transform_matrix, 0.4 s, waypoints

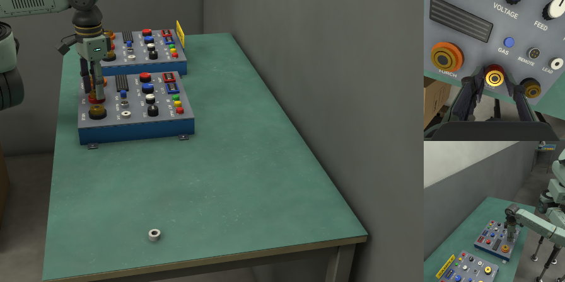R 496 194 83, 0 0 -100, 6 -100 0, 41. Base. Camera 148 -992 664, 43 74 -52, 87 -50 1
matrix: 0.998 0.062 0.000 0.496 0.062 -0.998 -0.001 0.194 0.000 0.001 -1.000 0.083; gripper: 0.041
base: 0.000 0.000 0.000

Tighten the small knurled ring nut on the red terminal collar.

matrix: 0.617 0.787 -0.001 0.495 0.787 -0.617 0.000 0.193 0.000 -0.001 -1.000 0.083
